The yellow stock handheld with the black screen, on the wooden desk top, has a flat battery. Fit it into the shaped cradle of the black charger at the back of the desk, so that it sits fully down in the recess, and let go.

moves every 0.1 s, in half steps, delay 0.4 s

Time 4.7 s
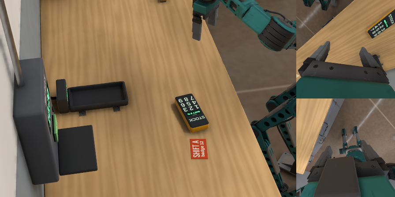C544 R599743675500600500557500582094e656701719 L546757602500600500442500418094e591718546

hold
L495506487496504496500
L490518467489512487500
L482534440480522478500e489498511
L475546415473530471500e491480525
L472554404467532468500e489466541
L471556402463534468500e482462554
L471560402461536472500e472478553
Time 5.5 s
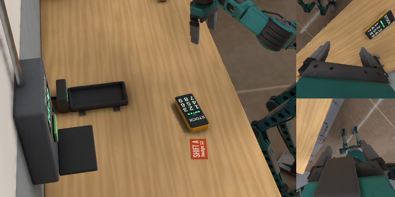C544 R599743675500600500557500582094e656701719 L544760597507600494437500422094e590719546

L472564404459536473500e463502542
L473566415458534477500e460518534
L476564427462530482500e462522530
L484556444467526488500
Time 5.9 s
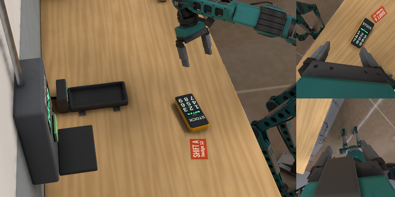C544 R599743675500600500557500582094e656701719 L538771576525591466420500440094e587713554

L490548461475520491500
L494530477485514494500
L497512492
L498502500
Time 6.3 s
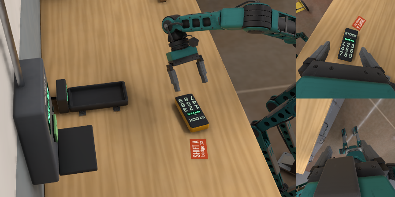C544 R599743675500600500557500582094e656701719 L534784560528574439409501458094e579716562

L500500500
L500500500500500500490
L502506496
L503514490
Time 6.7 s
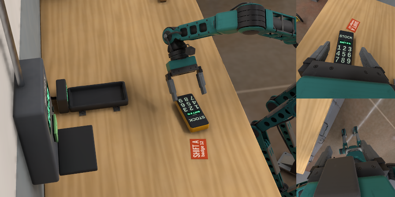C544 R599743675500600500557500582094e656701719 L532791554525564427405501468094e575718565

L504522486
L506528487
L505528489
L503526492
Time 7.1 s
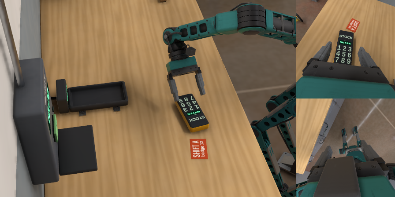C544 R599743675500600500557500582094e656701719 L532792554524564427405500468084e575718565

L500520496
L500514500
L500508500
L500504500
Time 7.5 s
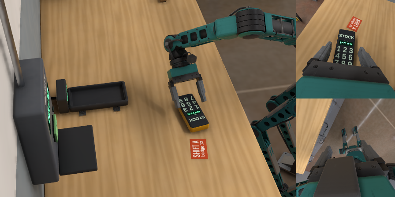C544 R599743675500600500557500582094e656701719 L533797551525564427405501468084e575721563

hold
L500500500500500502470
hold
L500500500500500500500
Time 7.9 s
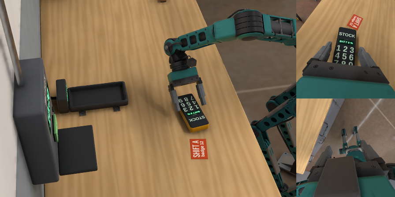C544 R599743675500600500557500582094e656701719 L533800550525564427405500468084e574723563

hold
hold
hold
hold
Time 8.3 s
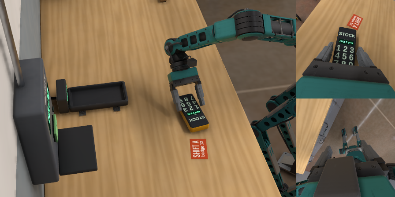C544 R599743675500600500557500582094e656701719 L533800550524564427405500468070e574723563

hold
L498484502
L494468501500504500500
L486456502500516500500
L475454503498528500500
L463458506498532500500
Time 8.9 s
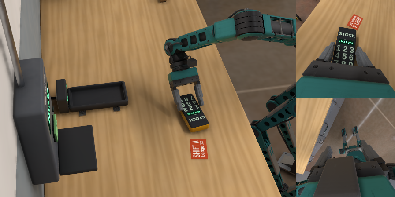C544 R599743675500600500557500582094e656701719 L533800550524564427405500468067e574723563

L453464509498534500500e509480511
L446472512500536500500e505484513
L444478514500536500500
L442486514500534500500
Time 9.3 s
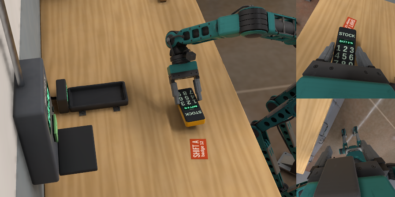C544 R599743675500600500557500582094e656701719 L530792551516564425402500480067e577718562

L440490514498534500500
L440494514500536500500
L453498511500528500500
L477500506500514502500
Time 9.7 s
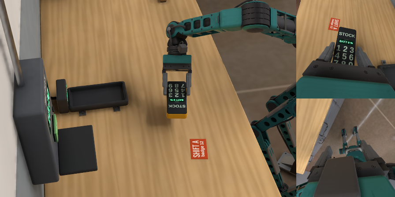C544 R599743675500600500557500582094e656701719 L519786553495564424400500506067e578715564

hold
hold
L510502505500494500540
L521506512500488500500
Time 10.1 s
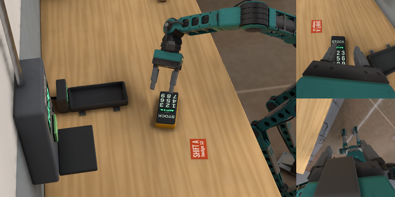C544 R599743675500600500557500582094e656701719 L507785556477564427405501530054e577716565

L529514515500482500500
L531522511500478500500
L524526503502480498500
L514522498502486500500
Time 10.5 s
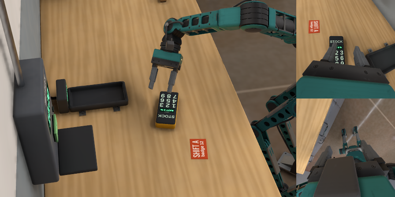C544 R599743675500600500557500582094e656701719 L507785556477564427405500530054e577716565

L506514497500492500500
hold
L500500500
hold
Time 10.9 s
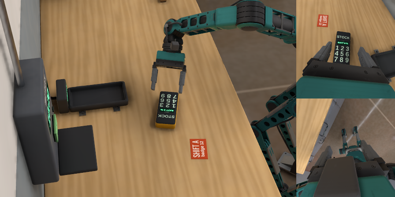C544 R599743675500600500557500582094e656701719 L513789559487564424401500516088e575717568

L500502498500500500490
L499508492
L500518486
L500526484500498500500
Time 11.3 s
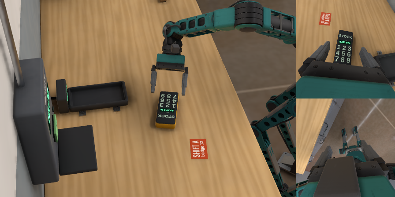C544 R599743675500600500557500582094e656701719 L513791558490564424401500513094e574718568

L500528484
L499528488
L499524494
L500518498
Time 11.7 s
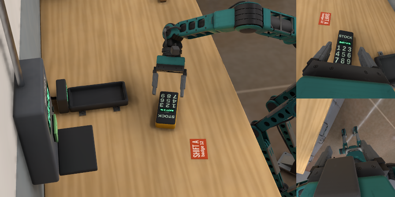C544 R599743675500600500557500582094e656701719 L513793557490564424401500513084e574719567

L500512500
L500506500
hold
L500500500500500500470
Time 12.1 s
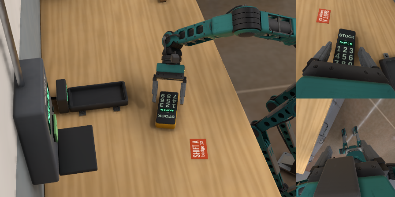C544 R599743675500600500557500582094e656701719 L513798554491564424401500512084e572722567

hold
hold
hold
hold
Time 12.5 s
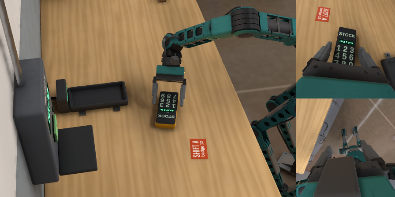C544 R599743675500600500557500582094e656701719 L513800554491564424401500512084e572723567

hold
hold
hold
L498486500500502500500
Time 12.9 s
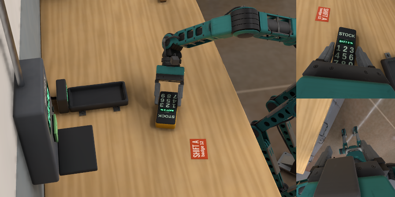C544 R599743675500600500557500582094e656701719 L513800554491564424401500512067e572723567

L496468502500506500500
L485454504500518500500
L475448507500530500500
L461452510498534500500
L450460513498536502500
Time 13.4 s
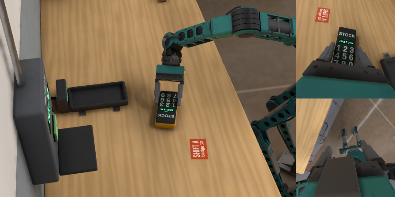C544 R599743675500600500557500582094e656701719 L513798554490564424401500513067e572722567

L440470518500538502500
L438480519500538500500e500498502
L436486519500536500500e495502506
L433490521500538500500
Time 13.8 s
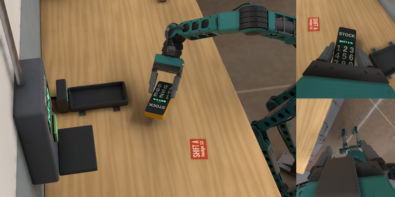C544 R599743675500600500557500582094e656701719 L506788556474564428406500535067e576718563

L433496521500538502500
L435498521500538502500
L435500521500538500500
L435502521500538500500
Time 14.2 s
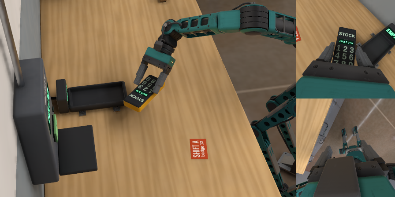C544 R599743675500600500557500582094e656701719 L492785560455565439420500560067e577717563

L435504521500536502500
L437506521500536502500
L437508521500538500500
L439512521500538500500
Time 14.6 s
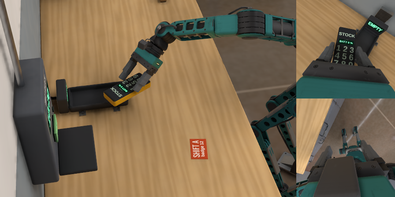C544 R599743675500600500557500582094e656701719 L478785564439565454440500580067e575721562

L446512518500534502500
L452512513500528502500
L461514508502518502500
L469516505502508500500
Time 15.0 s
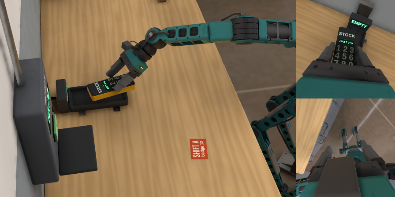C544 R599743675500600500557500582094e656701719 L464786568429565473465500594067e571727564

L482510502
L494502501
L500498500500500502500
hold
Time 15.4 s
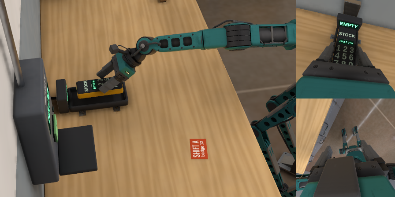C544 R599743675500600500557500582094e656701719 L454790571425564486482500598067e567736566

hold
L502506500
L502516500
L500522500
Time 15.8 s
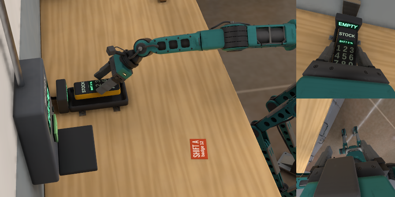C544 R599743675500600500557500582094e656701719 L452791571424564487483500599067e565738568

L500522500
L500518502
L500514500
L500508500
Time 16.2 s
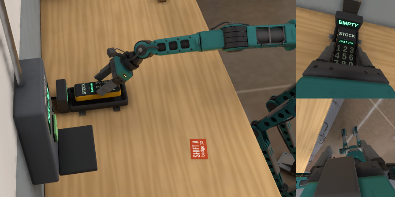C544 R599743675500600500557500582094e656701719 L452794571425564487483500599067e565739568

L502506500
hold
hold
hold
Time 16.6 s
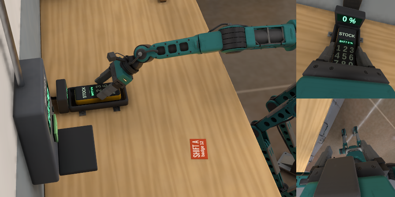C544 R599743675500600500557500582094e656701719 L452798571424564487483500599067e564741569

L498502500500500500513
hold
hold
hold
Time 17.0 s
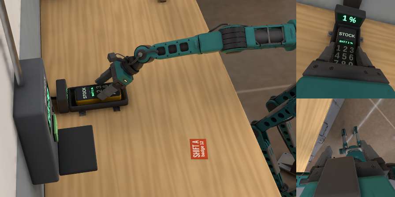C544 R599743675500600500557500582094e656701719 L453798571424564487483500599067e564741569

hold
hold
L502490500500500500514
L508476501
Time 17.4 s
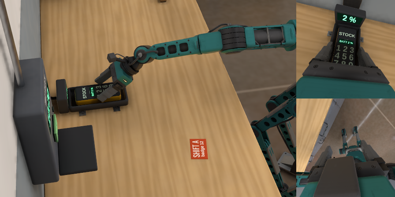C544 R599743675500600500557500582094e656701719 L452798571424564487483500599080e564741569

L518456502
L532436505
L547426507
L559426509e548446451
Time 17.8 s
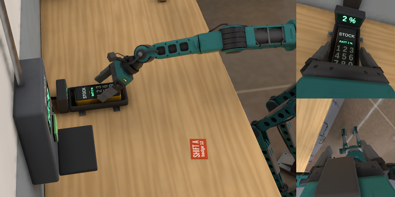C544 R599743675500600500557500582094e656701719 L453797571424564487483500599093e564741569

L567430511
L573438512
L569450510
L559462509
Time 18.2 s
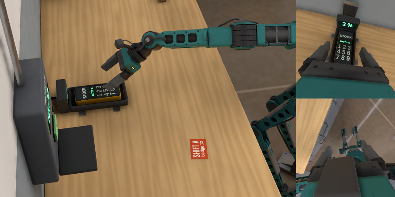C544 R599743675500600500557500582094e656701719 L461783573424564487483500599094e570732562

L542476507
L518490502
hold
hold
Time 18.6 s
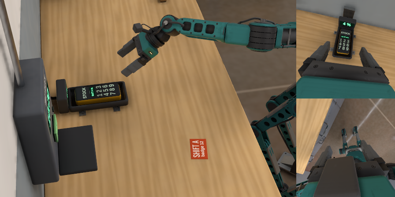C544 R599743675500600500557500582094e656701719 L476770575424564487483500599094e582724551

hold
hold
hold
hold
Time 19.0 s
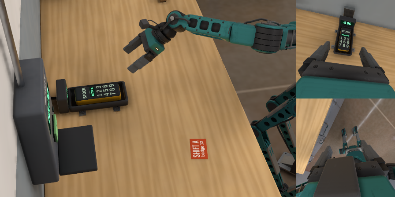C544 R599743675500600500557500582094e656701719 L479768576424564487483500599094e585723548

hold
hold
hold
hold
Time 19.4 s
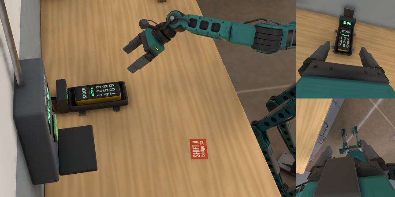C544 R599743675500600500557500582094e656701719 L479768576424564487483500599094e585723548

hold
hold
hold
hold
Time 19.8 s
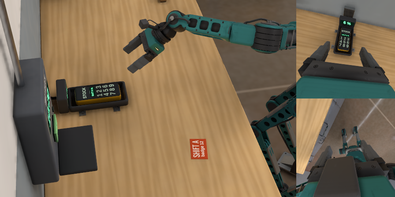C544 R599743675500600500557500582094e656701719 L479768576424564487483500599094e585723548

hold
hold
hold
hold
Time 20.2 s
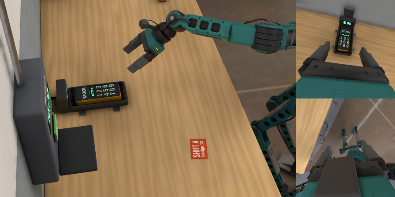C544 R599743675500600500557500582094e656701719 L479768576424564487483500599094e585723548

done
